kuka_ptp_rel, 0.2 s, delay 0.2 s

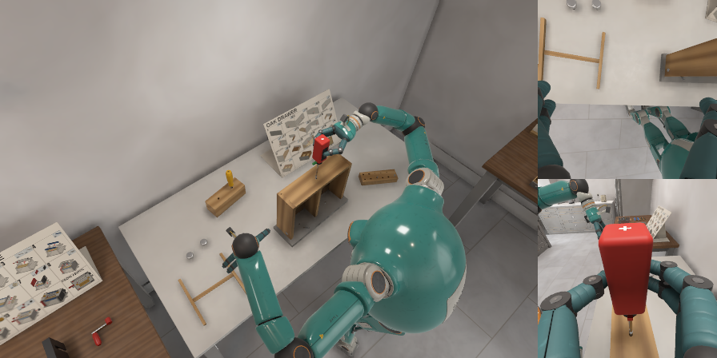R joints 59 77 -7 125 -58 46 -105, 412 -94 455, 27 94 -23, 96 -27 1, 35, tips 0 -26 144, 12 26 146, -12 26 146. L joints 145 110 -111 116 -64 76 -67, 420 337 328, 28 -28 -92, -21 -95 22, 126, tips 0 92 135, 12 -91 136, -12 -91 136. Torso joints 450. Base. Camera 42 684 1403, 37 -47 -80, -79 -61 -2

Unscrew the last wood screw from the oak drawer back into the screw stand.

R: PTP_REL {A1 0.14, A2 0.01, A3 -0.05, A4 -0.04, A5 0.01, A6 0.03, A7 0.08}
R: GRIP(19.7)
